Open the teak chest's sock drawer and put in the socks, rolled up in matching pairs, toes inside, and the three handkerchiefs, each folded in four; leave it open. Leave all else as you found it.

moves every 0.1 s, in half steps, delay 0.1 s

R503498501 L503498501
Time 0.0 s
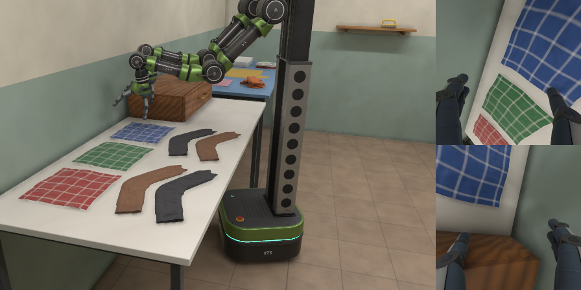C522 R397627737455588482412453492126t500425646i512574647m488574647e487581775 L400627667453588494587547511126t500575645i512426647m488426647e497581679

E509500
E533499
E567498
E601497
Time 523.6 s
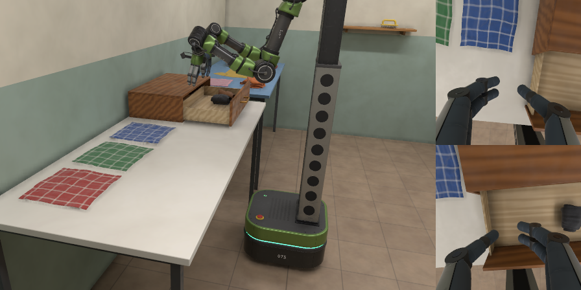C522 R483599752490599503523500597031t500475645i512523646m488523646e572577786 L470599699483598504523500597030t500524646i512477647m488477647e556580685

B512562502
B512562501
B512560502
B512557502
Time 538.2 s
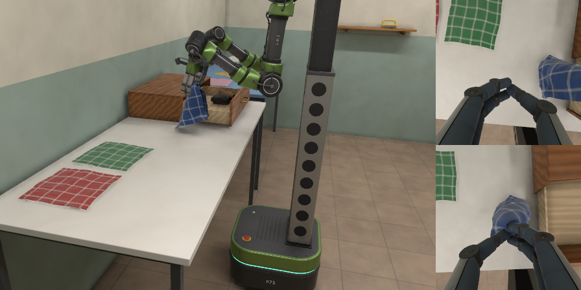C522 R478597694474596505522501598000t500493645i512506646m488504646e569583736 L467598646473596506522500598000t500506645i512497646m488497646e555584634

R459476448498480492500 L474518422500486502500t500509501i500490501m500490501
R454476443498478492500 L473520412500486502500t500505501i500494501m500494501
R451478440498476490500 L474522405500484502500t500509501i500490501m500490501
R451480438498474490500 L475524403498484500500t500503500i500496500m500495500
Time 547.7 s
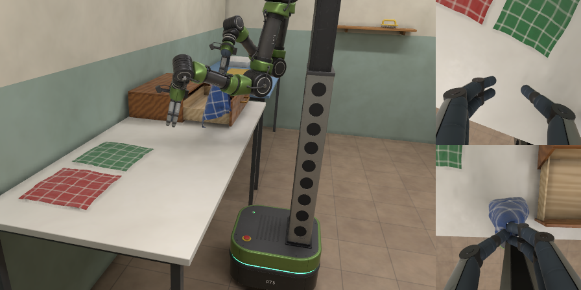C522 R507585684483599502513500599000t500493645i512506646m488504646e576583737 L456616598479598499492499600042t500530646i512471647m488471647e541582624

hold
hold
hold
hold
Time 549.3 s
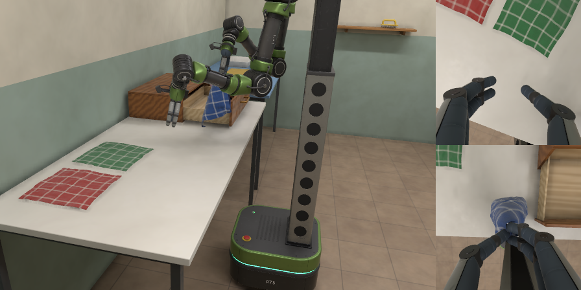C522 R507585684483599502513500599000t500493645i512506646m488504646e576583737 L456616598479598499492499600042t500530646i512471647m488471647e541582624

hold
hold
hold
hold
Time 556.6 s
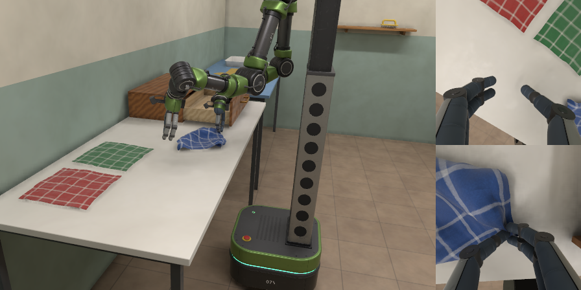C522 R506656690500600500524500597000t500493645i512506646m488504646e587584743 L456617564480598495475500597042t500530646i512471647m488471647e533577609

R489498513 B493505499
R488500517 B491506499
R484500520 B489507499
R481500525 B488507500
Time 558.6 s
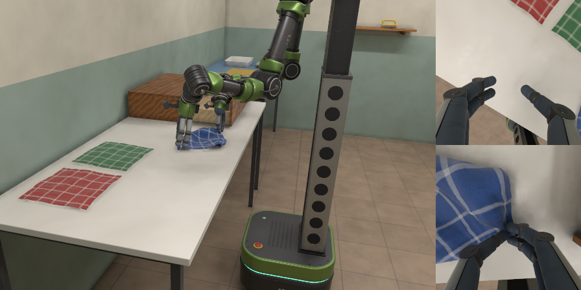C522 R506656690500600500524500597000t500493645i512506646m488504646e593584726 L469617550480598495476500597042t500530646i512471647m488471647e546577595

hold
L506498517
L511498536
L517500564500502498500
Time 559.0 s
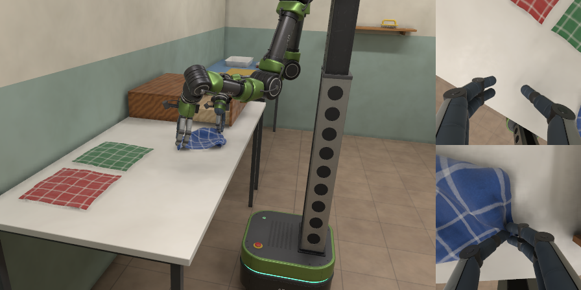C522 R506656690500600500524500597000t500493645i512506646m488504646e593584726 L469617551480598495476500597042t500530646i512471647m488471647e546577595

L524500583501502496500
L529502602501504496500
L534504613501504496500
L535508619501504496500
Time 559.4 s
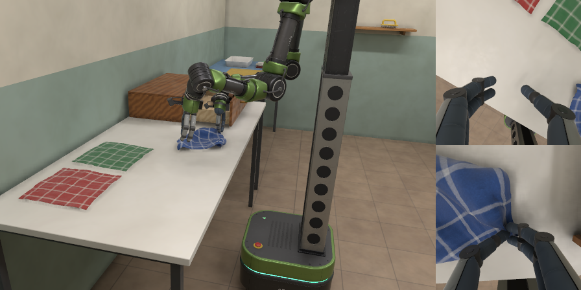C522 R506656690500600500524500597000t500493645i512506646m488504646e593584726 L473617565482598496477500597042t500530646i512471647m488471647e552580603

L535512621502504493500
L535514621502504493500
L535518621502504493500
L535520621503504495500
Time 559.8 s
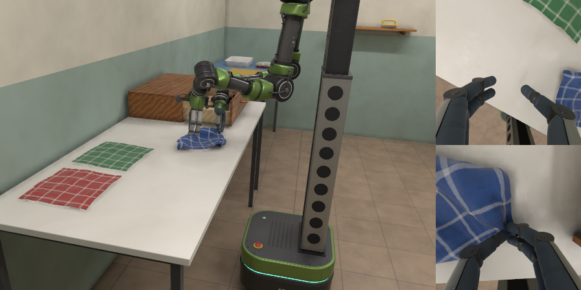C522 R506656690500600500524500597000t500493645i512506646m488504646e593584726 L478620585485599497480500598042t500530646i512471647m488471647e561583613

L537522621503504495500
L537524621503504495500
L539526618502504493500
L536528617
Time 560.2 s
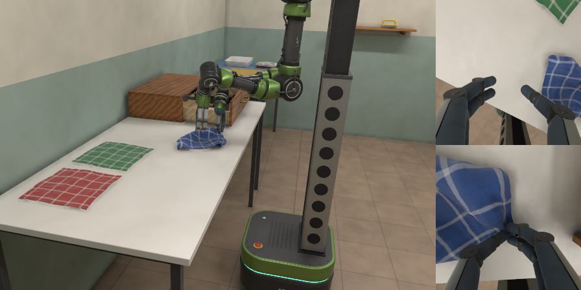C522 R506656690500600500524500597000t500493645i512506646m488504646e593584726 L484624605489599498482500598042t500530646i512471647m488471647e572584620

L536530617502504493500
L536538615502504493500
L537546610502504493500
L538558604502504493500
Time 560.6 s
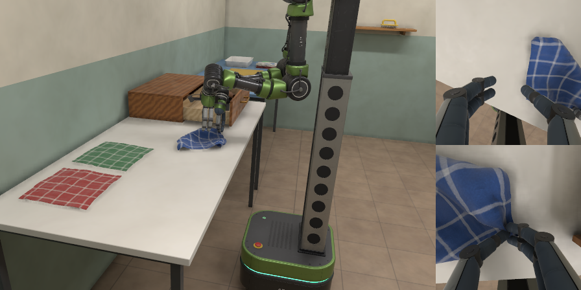C522 R506656690500600500524500597000t500493645i512506646m488504646e593584726 L490629625493600498484501599042t500530646i512471647m488471647e581584622

L537564600502504493500
L532566591502504493500
L530564581502504493500
L524554564502502493500
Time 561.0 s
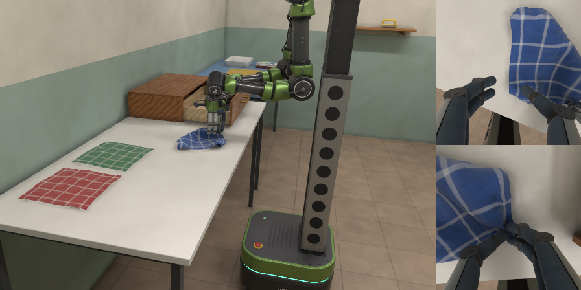C522 R506656690500600500524500597000t500493645i512506646m488504646e593584726 L496640641497600499486501599042t500530646i512471647m488471647e586583619

L520542549
L511524528
hold
hold
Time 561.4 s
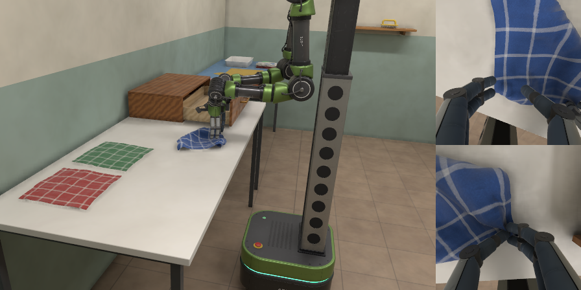C522 R506656690500600500524500597000t500493645i512506646m488504646e593584726 L498647649500600499487501599042t500530646i512471647m488471647e586583618

hold
hold
L502506500
L502514501
L502526501
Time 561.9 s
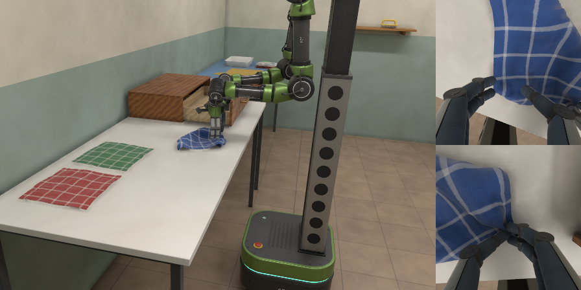C522 R506656690500600500524500597000t500493645i512506646m488504646e593584726 L499648649500600500487500599042t500530646i512471647m488471647e586583618

L502536501
L502542500
L502542500
L502536500
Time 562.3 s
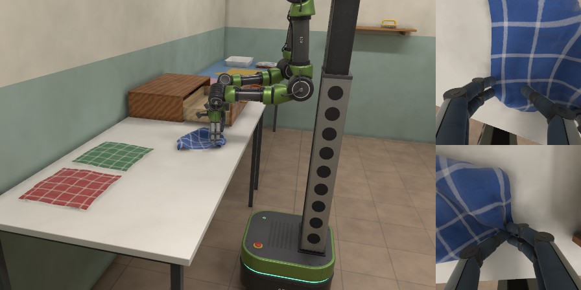C522 R506656690500600500524500597000t500493645i512506646m488504646e593584726 L499654649500600500487500599042t500530646i512471647m488471647e585583618

L502528500
hold
L500506500
hold
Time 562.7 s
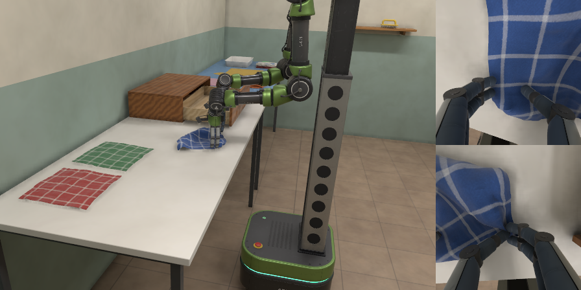C522 R506656690500600500524500597000t500493645i512506646m488504646e593584726 L499658649500600500487500599042t500530646i512471647m488471647e585583618

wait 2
L502500501
L502502501
hold
L502504500
L502504500
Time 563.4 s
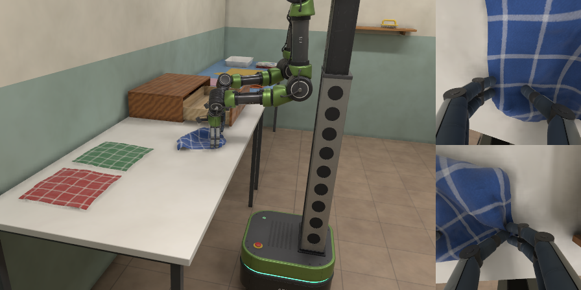C522 R506656690500600500524500597000t500493645i512506646m488504646e593584726 L499659649500600500487500599042t500530646i512471647m488471647e584583618

L502504500
L502504501t500495500i500506500m500506500
L501504504
L501504506t500495500
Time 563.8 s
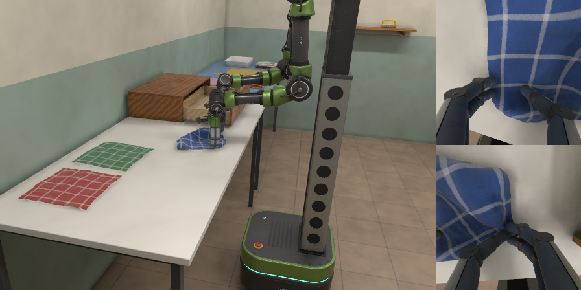C522 R506656690500600500524500597000t500493645i512506646m488504646e593584726 L498659650500600500487500599038t500528646i512473647m488473647e584583618

L502504508t500495500i500505500m500505500
L502502508t500495500i500505500m500505500
L502502508t500495500i500505500m500505500
L502504508t500495500i500505500m500505500
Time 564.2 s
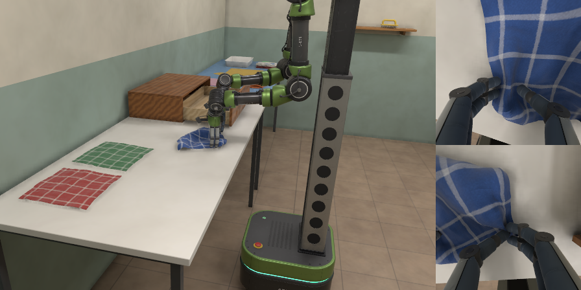C522 R506656690500600500524500597000t500493645i512506646m488504646e593584726 L498659651500600500487500599026t500522645i512480647m488479647e584583618

L502504508t500495500i500505500m500505500
L502502508t500495500i500505500m500505500
L502502508t500496500i500505500m500505500
L502504508t500496500i500505500m500505500
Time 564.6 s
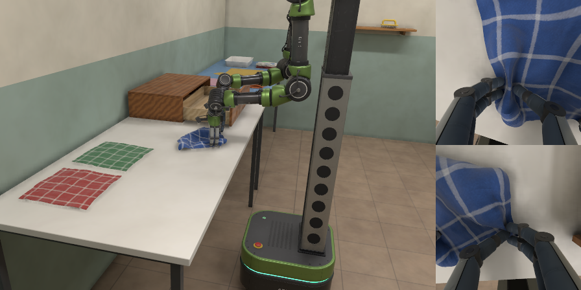C522 R506656690500600500524500597000t500493645i512506646m488504646e593584726 L498659652500600500487500599015t500517645i512485647m488485646e583583618

L502504508t500496500i500505500m500505500
L502502508t500496500i500505500m500504500
L502502508t500496500i500505500m500504500
L502504508t500496500i500505500m500504500
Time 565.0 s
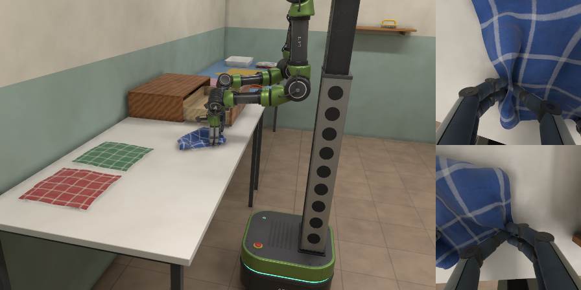C522 R506656690500600500524500597000t500493645i512506646m488504646e593584726 L498659654500600500487500599004t500511645i512491646m488490646e583583618

L502504508i500505500m500504500
L502504508t500497500i500504500m500504500
Lt500496500i500505500m500504500
Lt500496500i500505500m500505500
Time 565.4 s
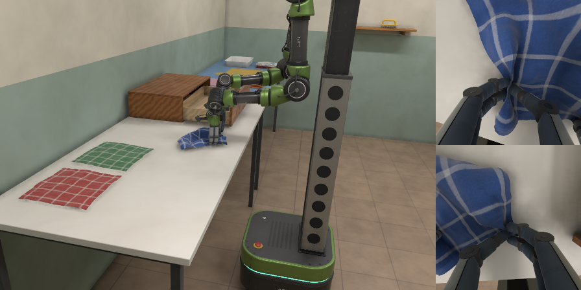C522 R506656690500600500524500597000t500493645i512506646m488504646e593584726 L498659655500600500487500599000t500509645i512495647m488493647e582583617

L504504499t500501500i500505500m500503500
L504504499t500495498i500505498m500505498
Lt500489495i500509496m500509496
Lt500484493i500511494m500512495
Lm500511495
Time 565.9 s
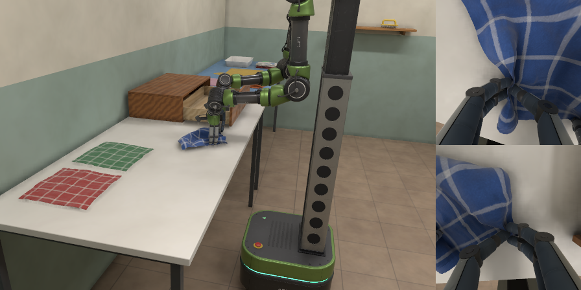C522 R506656690500600500524500597000t500493645i512506646m488504646e593584726 L498659655499600500487500599000t500509646i512496647m488494647e582583617

hold
hold
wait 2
L503498497
L503492497
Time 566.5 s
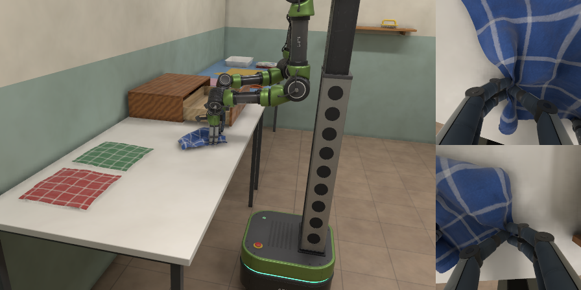C522 R506656690500600500524500597000t500493645i512506646m488504646e593584726 L498659655499600500487500599000t500508645i512496647m488495647e582583617

L505482495
L504474493
L504466491502502500500
L504464491
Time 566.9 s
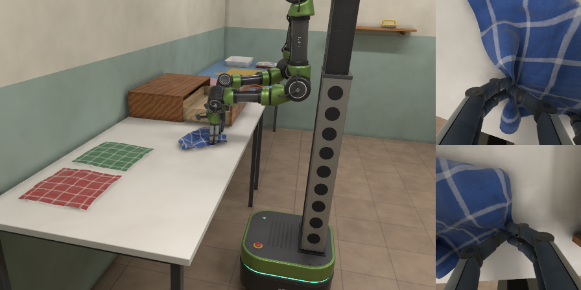C522 R506656690500600500524500597000t500493645i512506646m488504646e593584726 L498656654500600500487500599000t500508645i512496647m488495647e583583617

L504460491
L504460491500502498500
L504460491500504498500
L502460493500506500500
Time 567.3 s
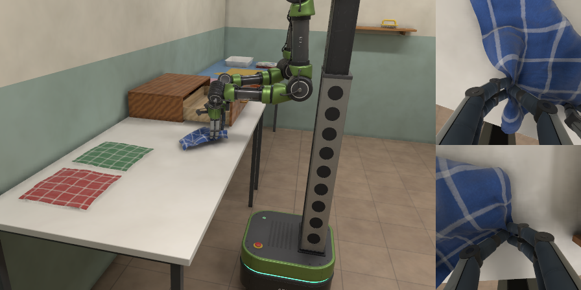C522 R506656690500600500524500597000t500493645i512506646m488504646e593584726 L498650653500600501488499599000t500508645i512496647m488495647e585583617

L502462493500506500500
L505464495498506500500
L505470495
L503478495
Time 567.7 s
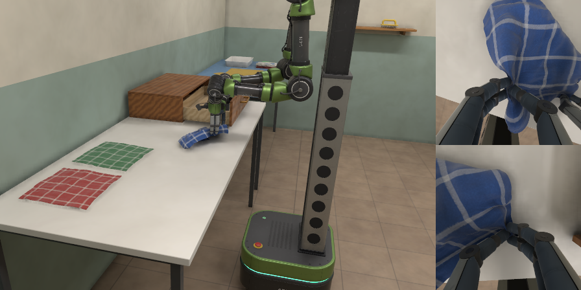C522 R506656690500600499524500597000t500493645i512506646m488504646e593584726 L499644652500600500491500600000t500508645i512496647m488495647e585583617

L501486498500502500500
hold
hold
hold
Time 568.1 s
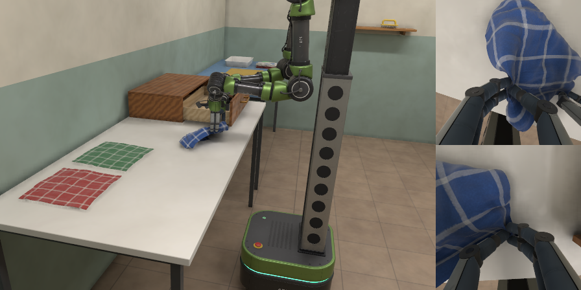C522 R506656690500600499524501597000t500493645i512506646m488504646e593584726 L499642651500600500492500600000t500508645i512496647m488495647e585583617

L502504500
L500512500500502500500
L498520500500504500500
L496528501500506500500
L494534499500506500500
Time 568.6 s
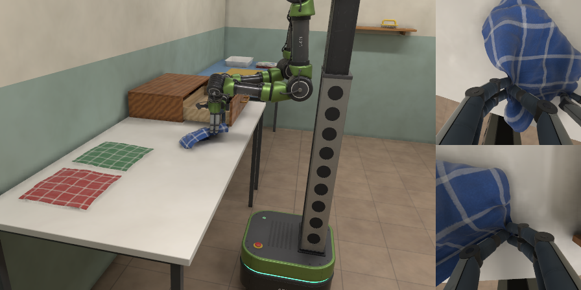C522 R506656690500600499524500597000t500493645i512506646m488504646e593584726 L499644651501600500494500600000t500508645i512496647m488495647e585583618

L490538500500506500500
L488540503500506500500
L486540503500506500500
L483538504500506500500
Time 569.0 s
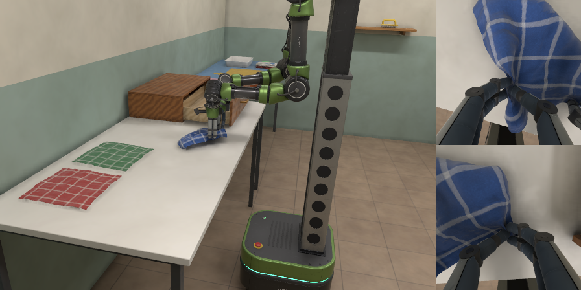C522 R506656690500600500524500597000t500493645i512506646m488504646e593584726 L497650652501600500497500600000t500508645i512496647m488495647e582583618

L479536505500506500500
L479532505500506500500
L479528505500506502500
L483522504
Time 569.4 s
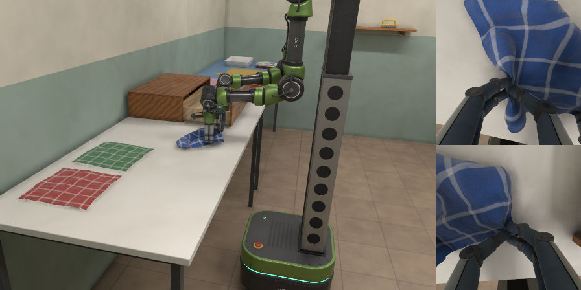C522 R506656690500600500524500597000t500493645i512506646m488504646e593584726 L493656652501600500501500600000t500508645i512496647m488495647e577584619

L486516503500504502500
L492508502
hold
hold
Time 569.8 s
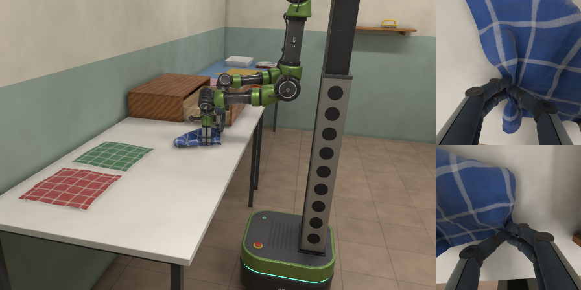C522 R506656690500600500524500597000t500493645i512506646m488504646e593584726 L490659653500600501503499600000t500508645i512496647m488495647e573584620

hold
L501502496t500487494
L501502494t500491495i500507496m500507496
L502502491t500501499i500497499m500497499
L502502489t500502500i500495500m500496500
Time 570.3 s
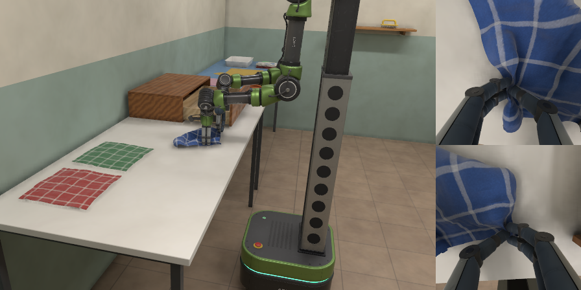C522 R506656690500600500524500597000t500493645i512506646m488504646e593584726 L490659653500600501503499600000t500508645i512496647m488495646e573584620

L502502489t500511500i500486500m500488500
L502500489t500506501i500490501m500492501
L502502491t500514500i500483500m500485500
L504500491t500508500i500489500m500490500
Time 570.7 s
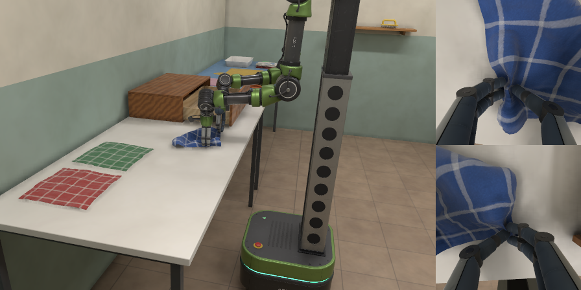C522 R506656690500600500524500597000t500493645i512506646m488504646e593584726 L490659651500600501503499600012t500515645i512486646m488487646e573584620

L504502491t500514500i500484499m500485500
L503500489t500511500m500488500
L502500489t500512500i500487500m500486500
L502500491t500512500i500494501m500487500
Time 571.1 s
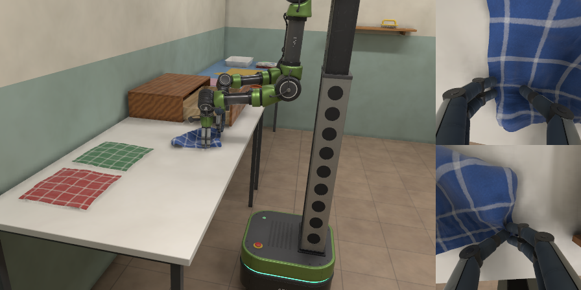C522 R506656690500600500524500597000t500493645i512506646m488504646e593584726 L490659649500600501503499600040t500529645i512471646m488473646e573584620

L502500491i500500501m500489500
L502500491i500500501m500493500
L502500491t500497500m500501500
L502500491t500490499i500503500m500508500
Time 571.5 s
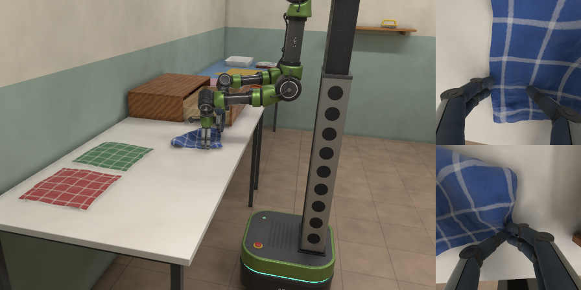C522 R506656690500600500524500597000t500493645i512506646m488504646e593584726 L490659648500600500503500600056t500538645i512470646m488462646e573584620

Lt500485498i500506499m500513499
Lt500486498i500508499m500512499
L502494500t500490498i500507499m500509499
L502486500t500508502i500493501m500496501
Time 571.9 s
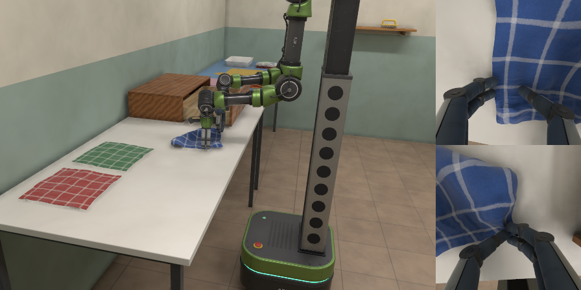C522 R506656690500600500524500597000t500493645i512506646m488504646e593584726 L490659647500600500503499600032t500524643i512476645m488474645e574584620

L502476500
L502468500
L502462500i500496501
L500456500
